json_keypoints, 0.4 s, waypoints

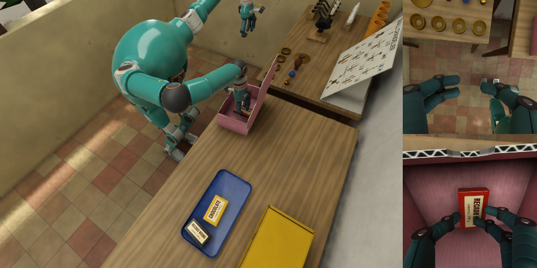R 531 -4 34, 22 4 -97, -6 100 3, 32, tips 0 -25 145, 12 34 144, -12 14 143. L 365 357 174, 17 0 -99, 1 -100 0, 32, tips 0 25 130, 12 -24 130, -12 -24 130. Base. Camera 715 -604 785, -32 43 -84, 85 52 -6
{"right": {"points": [504.0, -8.9, 150.5, 532.1, -29.7, 32.8, 529.0, 22.2, 34.4], "thumb": [0.0, -25.3, 145.1], "index": [11.5, 33.8, 143.6], "middle": [-11.5, 13.9, 143.5]}, "left": {"points": [344.6, 356.4, 291.9, 365.1, 330.7, 173.5, 364.6, 382.7, 173.6], "thumb": [0.0, 25.4, 129.8], "index": [11.5, -23.7, 130.2], "middle": [-11.5, -23.7, 130.3]}, "base": [0.0, 0.0, 0.000]}

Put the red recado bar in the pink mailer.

{"right": {"points": [503.7, -5.6, 136.9, 531.3, -33.8, 19.6, 527.5, 26.7, 19.8], "thumb": [0.0, -29.8, 145.0], "index": [11.5, 38.4, 144.3], "middle": [-11.5, 19.2, 143.9]}, "left": {"points": [346.1, 357.2, 291.6, 366.4, 331.4, 173.3, 366.0, 383.4, 173.3], "thumb": [0.0, 25.4, 129.9], "index": [11.5, -24.0, 130.3], "middle": [-11.5, -24.1, 130.3]}, "base": [-0.1, 0.0, 0.000]}
